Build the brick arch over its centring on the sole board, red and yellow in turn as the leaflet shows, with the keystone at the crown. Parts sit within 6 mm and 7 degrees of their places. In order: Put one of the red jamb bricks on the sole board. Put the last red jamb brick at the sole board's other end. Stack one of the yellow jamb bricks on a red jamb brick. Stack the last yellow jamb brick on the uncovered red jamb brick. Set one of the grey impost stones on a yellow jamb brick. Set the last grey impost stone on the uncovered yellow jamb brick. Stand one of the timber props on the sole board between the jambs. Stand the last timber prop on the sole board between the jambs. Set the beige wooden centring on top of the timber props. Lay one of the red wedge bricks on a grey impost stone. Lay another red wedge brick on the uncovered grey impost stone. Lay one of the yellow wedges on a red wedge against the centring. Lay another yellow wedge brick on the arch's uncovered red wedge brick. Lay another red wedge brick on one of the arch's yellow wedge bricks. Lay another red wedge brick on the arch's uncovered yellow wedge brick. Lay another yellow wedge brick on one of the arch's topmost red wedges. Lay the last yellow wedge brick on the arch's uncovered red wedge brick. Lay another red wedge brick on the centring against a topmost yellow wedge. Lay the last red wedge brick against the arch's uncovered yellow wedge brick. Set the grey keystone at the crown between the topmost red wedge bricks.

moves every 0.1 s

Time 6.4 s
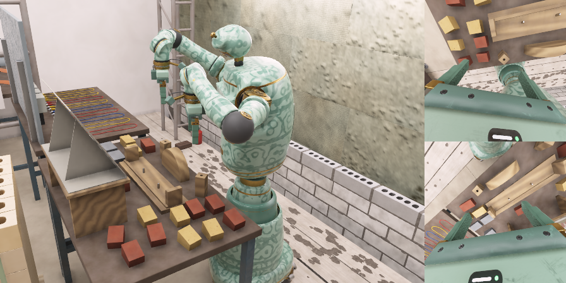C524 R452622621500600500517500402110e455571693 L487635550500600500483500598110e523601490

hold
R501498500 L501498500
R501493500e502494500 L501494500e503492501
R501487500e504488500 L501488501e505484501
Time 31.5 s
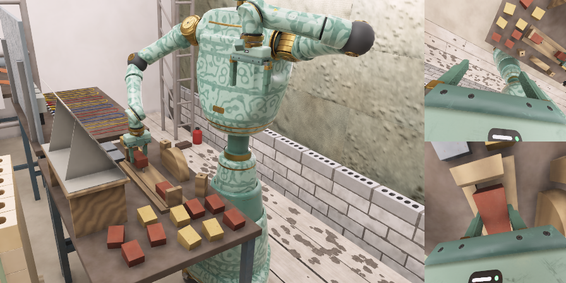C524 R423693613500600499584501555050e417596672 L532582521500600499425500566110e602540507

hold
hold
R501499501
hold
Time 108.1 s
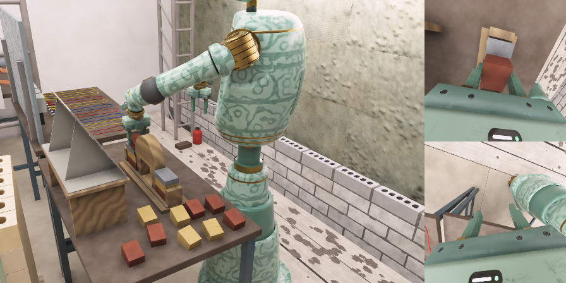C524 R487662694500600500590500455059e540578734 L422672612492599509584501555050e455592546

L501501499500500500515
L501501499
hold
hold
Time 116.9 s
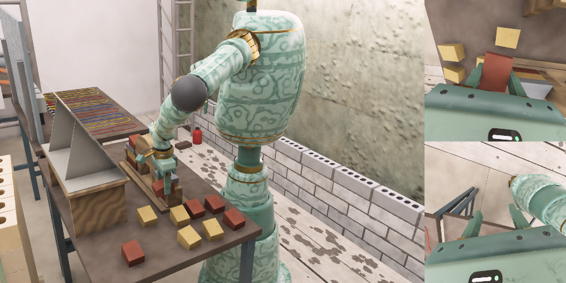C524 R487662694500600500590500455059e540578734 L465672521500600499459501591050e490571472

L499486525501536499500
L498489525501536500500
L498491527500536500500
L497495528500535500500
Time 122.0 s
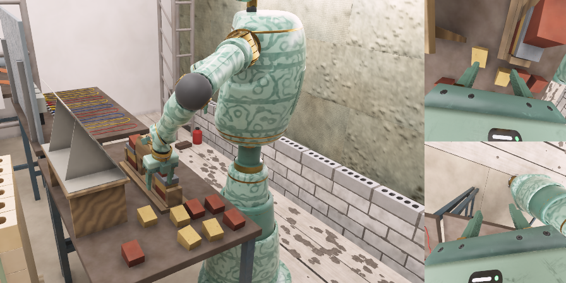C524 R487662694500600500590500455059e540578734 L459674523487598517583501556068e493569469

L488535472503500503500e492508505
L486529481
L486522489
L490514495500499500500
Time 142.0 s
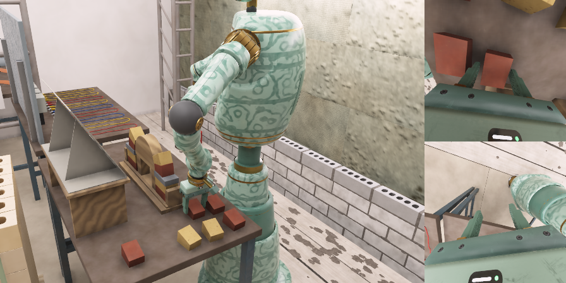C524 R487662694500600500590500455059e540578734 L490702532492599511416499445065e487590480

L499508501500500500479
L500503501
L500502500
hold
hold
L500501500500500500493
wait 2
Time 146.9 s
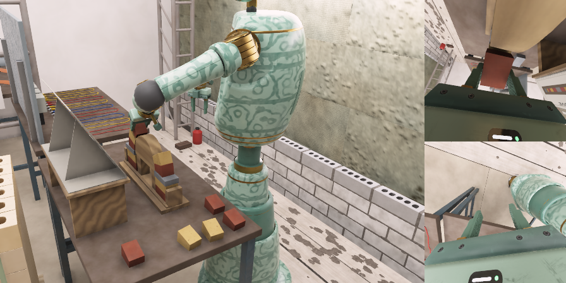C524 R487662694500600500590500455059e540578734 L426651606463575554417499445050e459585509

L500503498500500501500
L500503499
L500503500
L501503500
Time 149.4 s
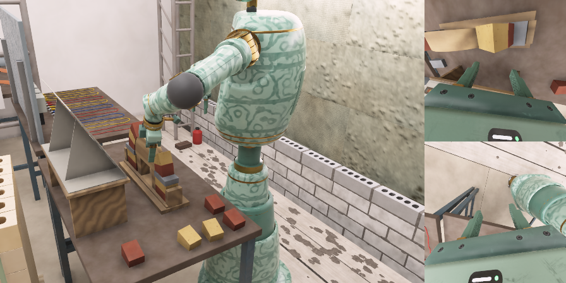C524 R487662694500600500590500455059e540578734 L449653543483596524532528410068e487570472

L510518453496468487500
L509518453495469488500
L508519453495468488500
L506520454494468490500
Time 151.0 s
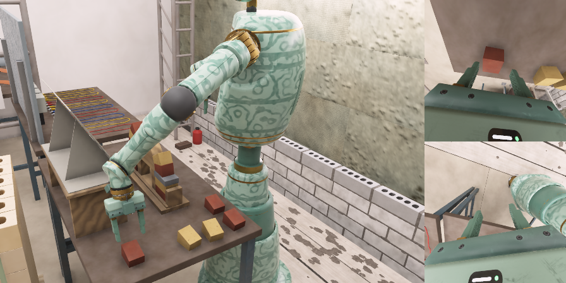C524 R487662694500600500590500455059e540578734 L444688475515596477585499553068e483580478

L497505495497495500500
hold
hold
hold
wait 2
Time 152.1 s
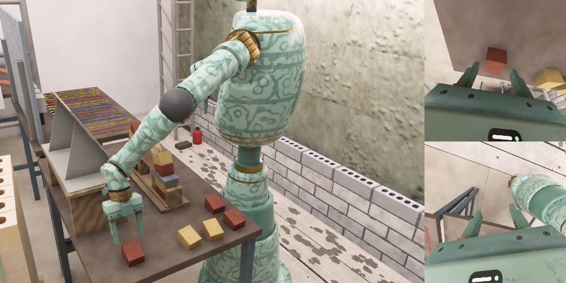C524 R487662694500600500590500455059e540578734 L443689474516596476584500555068e481582480

L502508497
L504517495
L504522494
L504522495
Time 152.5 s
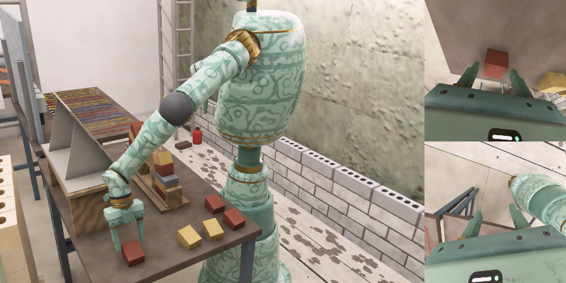C524 R487662694500600500590500455059e540578734 L445695473516596476584500555068e481586482

L504517496500500501500
L503512496
L501508498
L501505499500500500476
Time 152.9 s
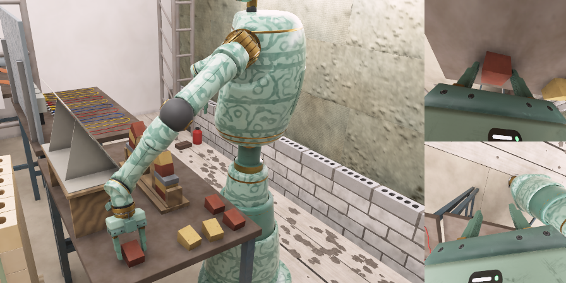C524 R487662694500600500590500455059e540578734 L446701471516596476584500555068e480591485

hold
L500501499
hold
hold
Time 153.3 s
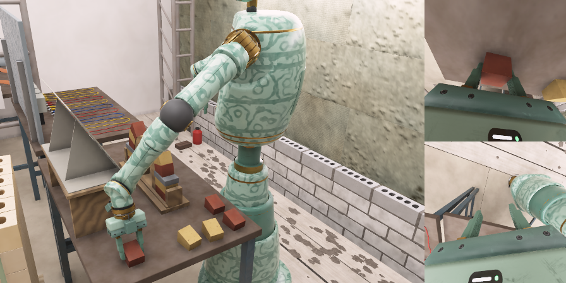C524 R487662694500600500590500455059e540578734 L446702471516596476584500555050e480591486

L501501500500500500493
hold
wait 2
L502490501500502499500
L504477504501506498500
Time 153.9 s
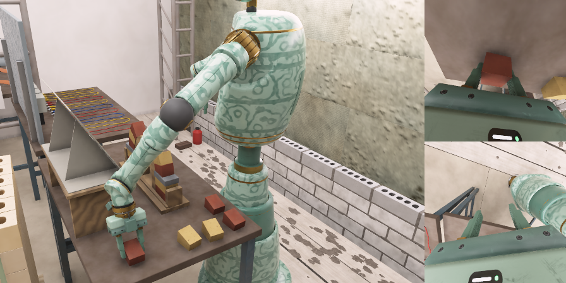C524 R487662694500600500590500455059e540578734 L446699471516596476585499553050e481590485

L508465511503515496500
L514458520504524494500
L516457526505530493500
L514459528506532492500
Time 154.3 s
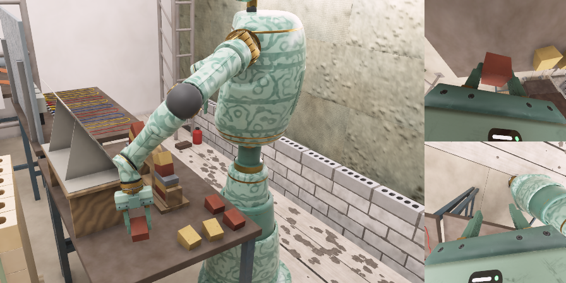C524 R487662694500600500590500455059e540578734 L452682480515596476598489519050e487577475

L512461530506534491500
L510463533506534491500
L506467535505534491500
L502469537505534491500
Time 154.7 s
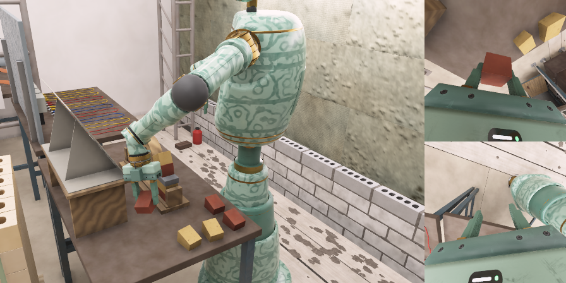C524 R487662694500600500590500455059e540578734 L455668494515596475592477468050e491570471

L499472538506534491500e490495504
L498474540506534491500e485496507
L496475541506534492500
L494477541505534492500
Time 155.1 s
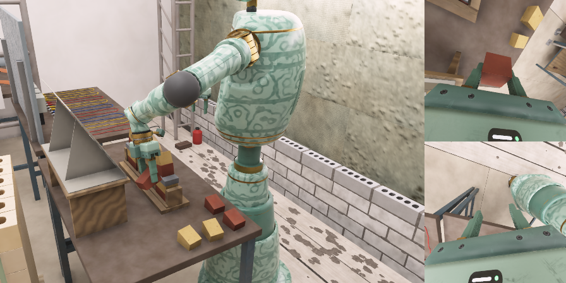C524 R487662694500600500590500455059e540578734 L454657511515596476561472426050e485569474

L493479541505534492500
L493479541506534491500
L493480540506533491500
L493482540506533492500
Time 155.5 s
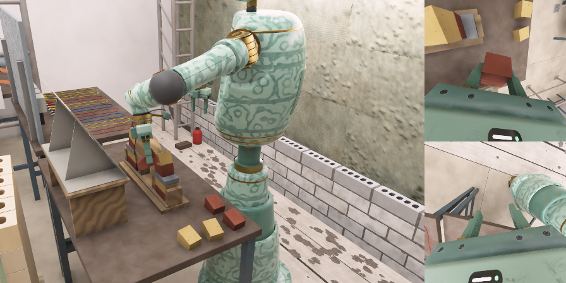C524 R487662694500600500590500455059e540578734 L451648529516596476513473405050e475570481

L494484540506533492500
L497487538505533492500
L499491536505533492500
L501496535506533492500
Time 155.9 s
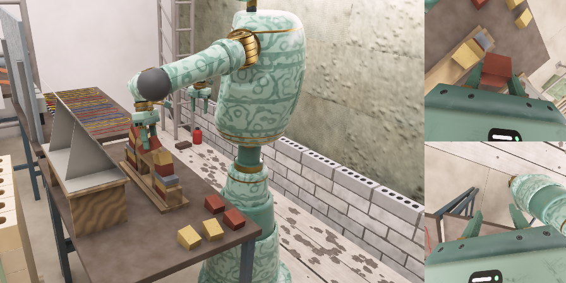C524 R487662694500600500590500455059e540578734 L450644546515596475462482409050e465572492

L505504532506532492500
L508510529506531492500
L509511525505527493500e491512518
L509510519504522495500e494511515
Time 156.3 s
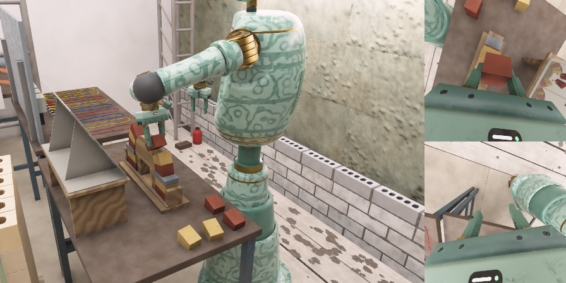C524 R487662694500600500590500455059e540578734 L454648558516596475425495434050e460577502

L507508513503516497500e497509510
L506506508502511498500e498506507
L503504505502506498500
L502502503501503499500
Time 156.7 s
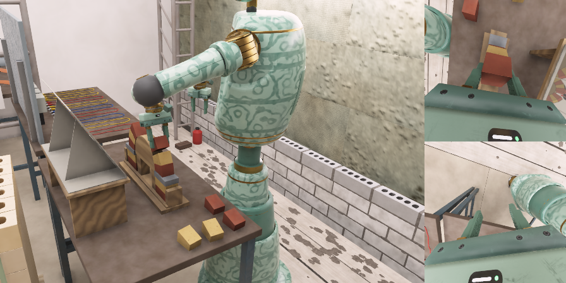C524 R487662694500600500590500455059e540578734 L456651561516596476416500445050e459580505

hold
L501499500500501500500
hold
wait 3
L500500500
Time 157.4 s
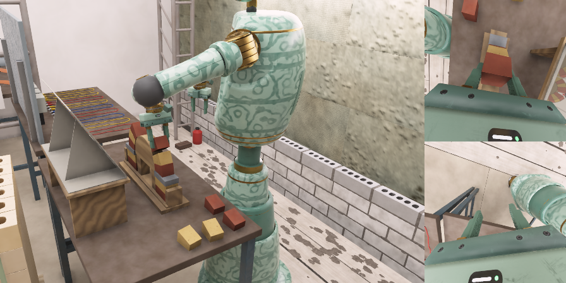C524 R487662694500600500590500455059e540578734 L456651561515596475416500446050e459580505

L500502501500499500500
L501504501
L501505500500499500500
L500504500
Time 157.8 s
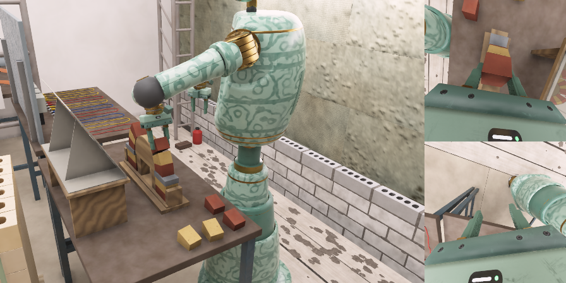C524 R487662694500600500590500455059e540578734 L456653561516596475416500445050e459582506

L500504499
L501504499
L501503499
L501502500500499500515
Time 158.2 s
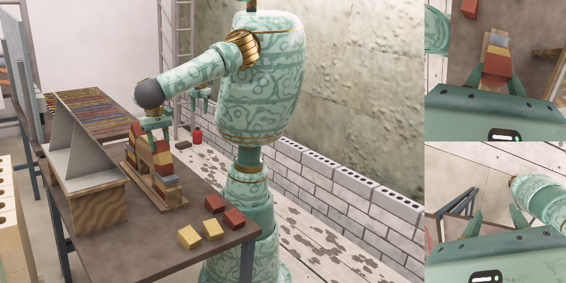C524 R487662694500600500590500455059e540578734 L456655561516596475416500445050e459583506

L501501500
L501501499
hold
hold
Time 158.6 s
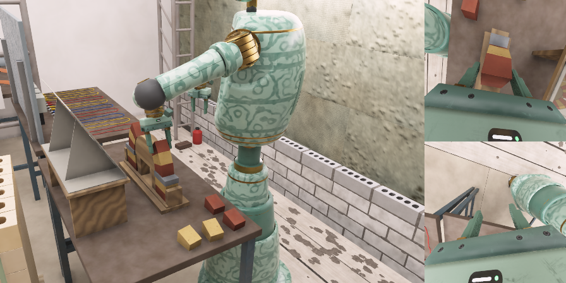C524 R487662694500600500590500455059e540578734 L456655561516596476417500444065e460583506

hold
L498487503
L496474506
L497466506
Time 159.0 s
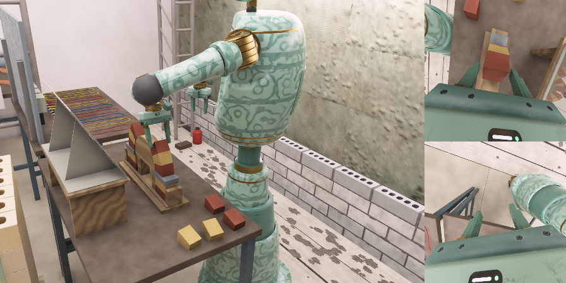C524 R487662694500600500590500455059e540578734 L455648562516596476417500444065e458580506

L500465501499501500500
L509475488498501499500
L520489475
L528502467498500499500
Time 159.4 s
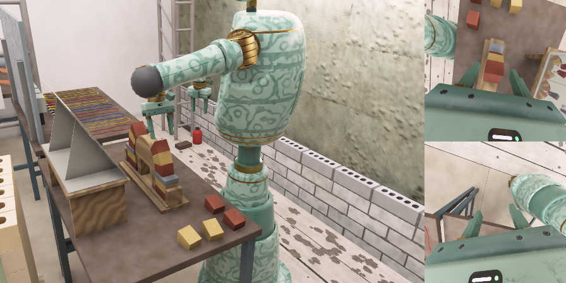C524 R487662694500600500590500456059e540578734 L460639556516595474416499445065e459572501

L531511464497501498503
L533519464497501498500
L534525464497501498500
L534529465497501498500
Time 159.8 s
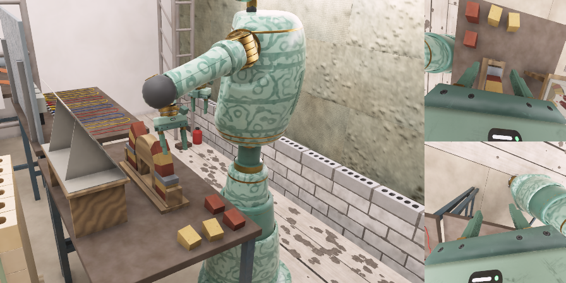C524 R487662694500600500590500455059e540578734 L474649540518594470415499447068e469576489

L532530466497501498500
L531532467497501498500
L530534469497501498500
L529536470496502498500
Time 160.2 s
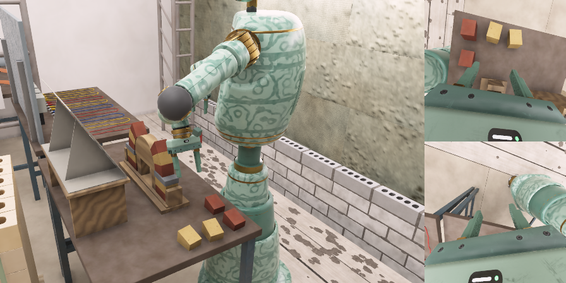C524 R487662694500600500590500455059e540578734 L487663526520591465414499448068e480581480

L528537471495502498500
L527538472495502497500
L524538475494502496500
L521535479494502496500
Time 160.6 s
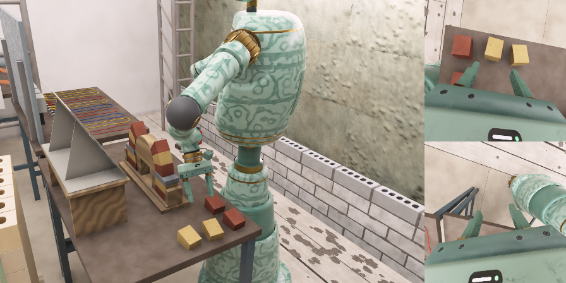C524 R487662694500600500590500455059e540578734 L498680513523587456413499451068e485587480

L516529483495502497500
L511520488497502498500
L507512493498501499500
L504506496
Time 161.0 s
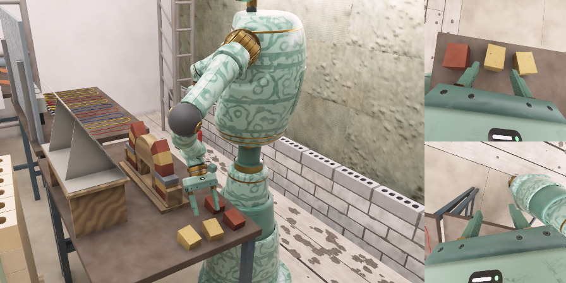C524 R487662694500600500590500455059e540578734 L502688509525584451412499453068e486593482

L502503499
hold
L500500500
L500500500
hold
L501501499
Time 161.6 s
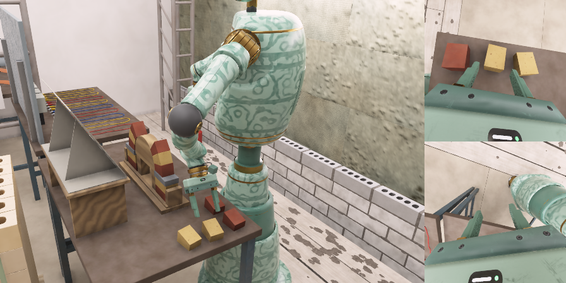C524 R487662694500600500590500455059e540578734 L503689508525584451412499453068e486593482

L503508496500500499500
L506516491
L508520488500500499500
L508521487
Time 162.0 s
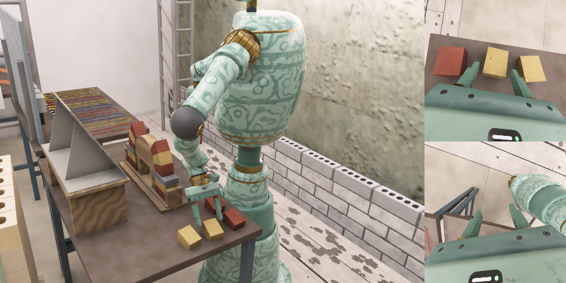C524 R487662694500600500590500455059e540578734 L505696504526583451412500453068e488596483

L506518490
L505513493
L502507496
L502504498500500500476
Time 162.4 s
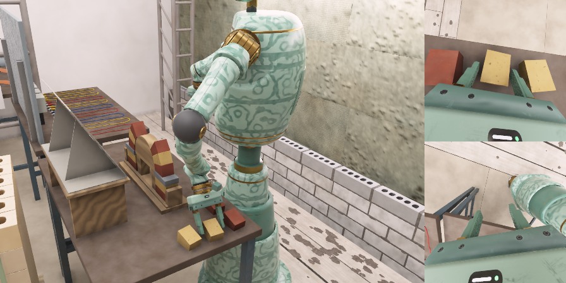C524 R487662694500600500590500455059e540578734 L507701501526583451412500453067e489598484

L501502499
L500501499
hold
hold
L499490502502500501493
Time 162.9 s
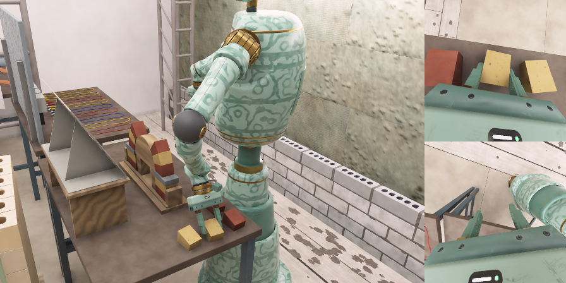C524 R487662694500600500590500455059e540578734 L507701501526583451412500453050e489598484

L497479507504500503500
L492474522509499506500
L488473538514498509500
L486475548517498511500
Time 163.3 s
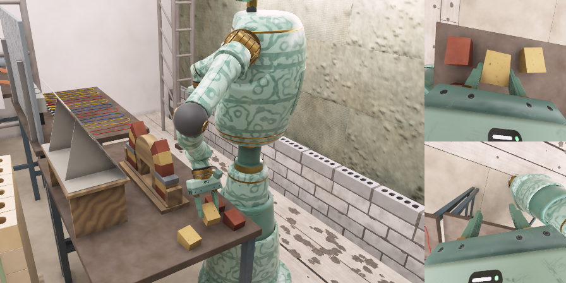C524 R487662694500600500590500455059e540578734 L503690513517592466413499451050e490591479

L485479553518498512500
L484481555518498512500
L484482556519498512500
L483482556518498511500
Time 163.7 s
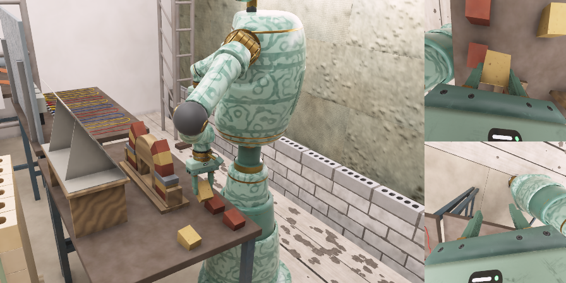C524 R487662694500600500590500455059e540578734 L497682537501600493414497449050e490590478

L481482555517498510500
L479482554515498509500
L477480552513498507500
L476477549510499506500e480510521
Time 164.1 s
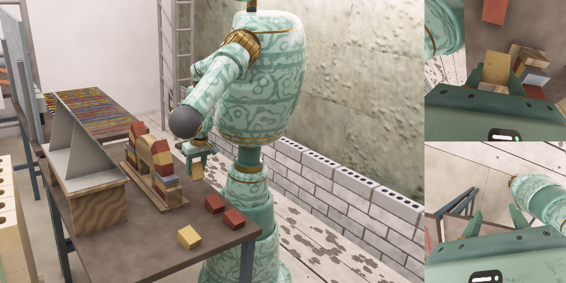C524 R487662694500600500590500455059e540578734 L488674560490599514416499446050e486595484

L475475546508499505500
L474473544506500503500
L474471542504500502500
L473470539503500502500
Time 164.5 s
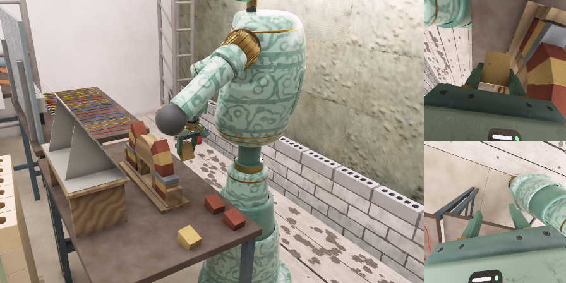C524 R487662694500600500590500455059e540578734 L477662579485597521416499445050e476598495

L473469537
L471469537501500501500
L470470537
L468471535
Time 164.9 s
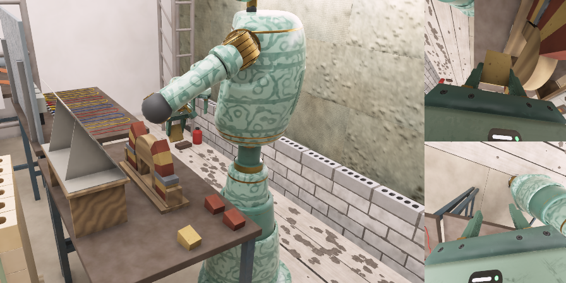C524 R487662694500600500590500455059e540578734 L464650596484596523416499445050e463595510

L464473531
L457478522
L452484512501499501500
L455492500
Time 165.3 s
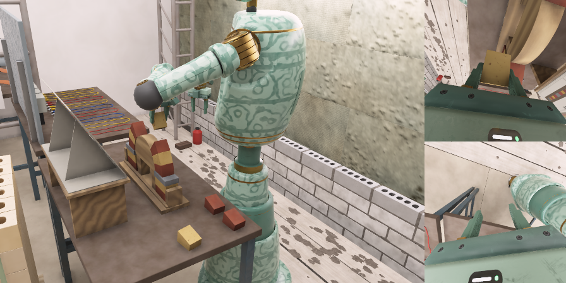C524 R487662694500600500590500455059e540578734 L445642604484596523417499444050e456588519

L462500491
L471503488
L479504488500500501500
L486504491
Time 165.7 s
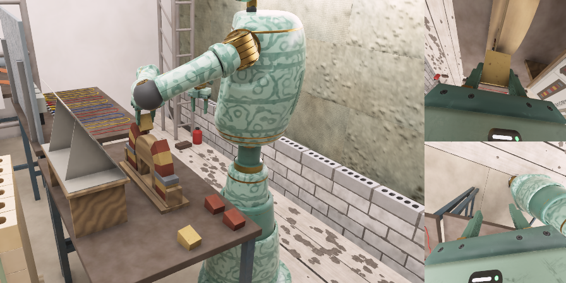C524 R487662694500600500590500455059e540578734 L434643600484596523417499444050e456586517

L492503494
L495501496
L497500497
L498500498
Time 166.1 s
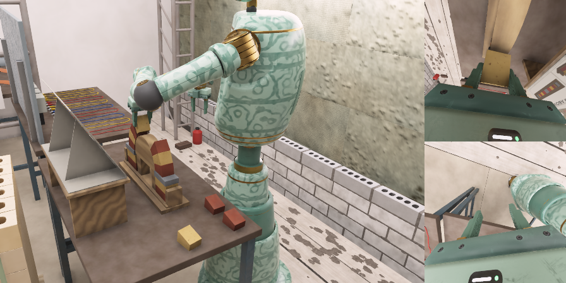C524 R487662694500600500590500455059e540578734 L431644598483596523417499445050e457587516

L499500498
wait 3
L500499500
hold
L501501500500500499500
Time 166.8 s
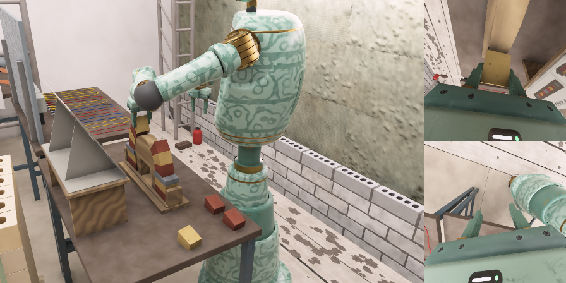C524 R487662694500600500590500455059e540578734 L431644598484596523417499444050e457587515

L501503501
L500505501499501499500
L500505501
L500504501
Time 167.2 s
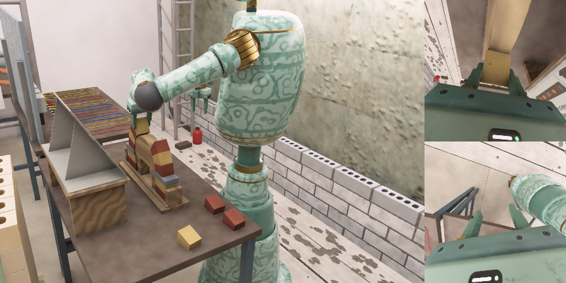C524 R487662694500600500590500455059e540578734 L431647599485596522416500445050e457588517

L500503502
L499503502
L499503501500500500515
hold
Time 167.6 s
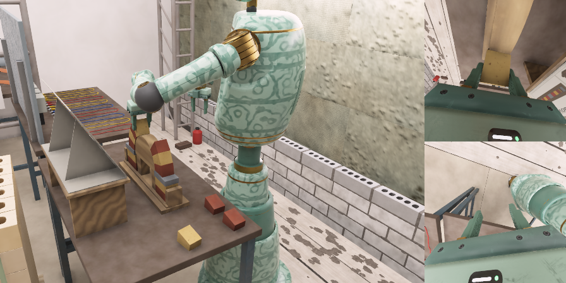C524 R487662694500600500590500455059e540578734 L430648599485596522416500445064e457589518

L500501501
hold
hold
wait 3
L501499499
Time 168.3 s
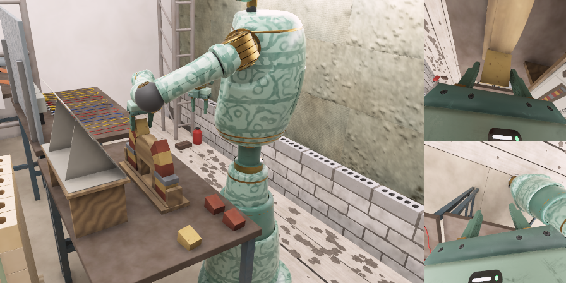C524 R487662694500600500590500455059e540578734 L430649600485596522416500445065e457589518

hold
hold
hold
L502488497
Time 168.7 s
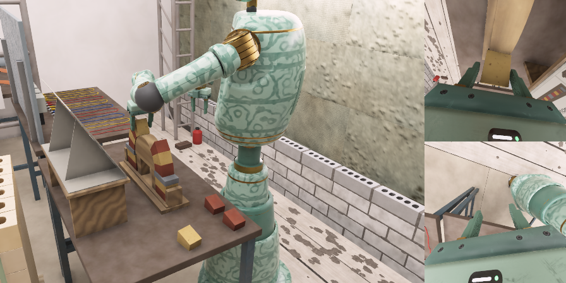C524 R487662694500600500590500455059e540578734 L431648599485596522416500445065e457589518

L505474493
L509463488499500499500
L513461481498500498500
L521471469496499496500
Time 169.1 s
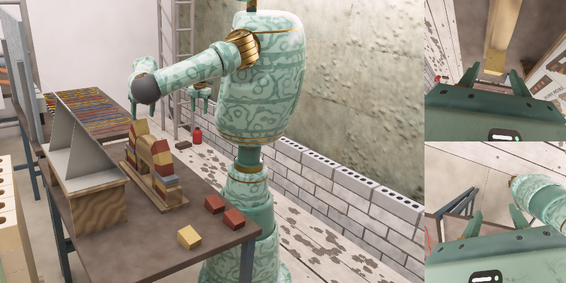C524 R487662694500600500590500455059e540578734 L435633593486597520417500445065e456580512

L528486457493499493500
L530498452491499491500
L531506450490498491500
L530511451490498491500
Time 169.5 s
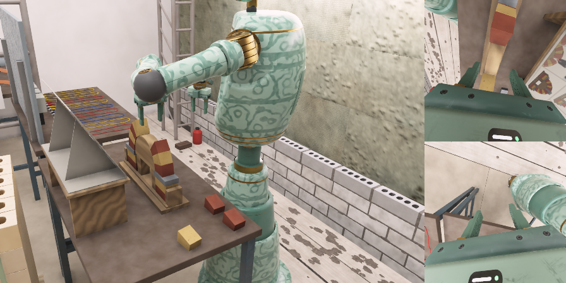C524 R487662694500600500590500455059e540578734 L447633572497600508418502442065e461574498

L530515451490498490503
L529520451489498490500
L527524452489498490500
L525527454489498491500
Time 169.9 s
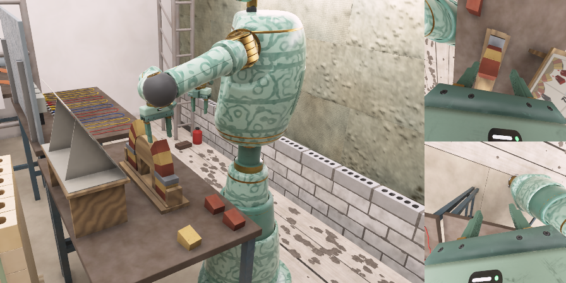C524 R487662694500600500590500455059e540578734 L458642551510599493420504440068e470574487

L523529456489499491500
L522532457489499491500
L521534458490498491500
L520535458490498492500
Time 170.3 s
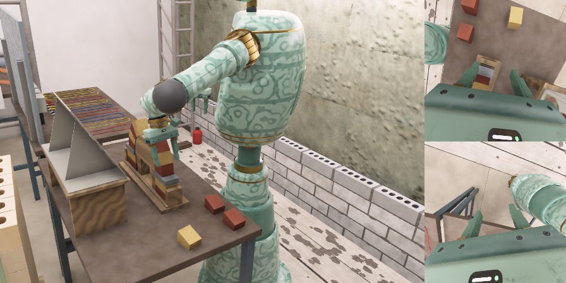C524 R487662694500600500590500455059e540578734 L467656532523595478422504437068e477576482

L519536460489498492500
L517536461489498492500
L516537461489499492500
L516537462489499493500
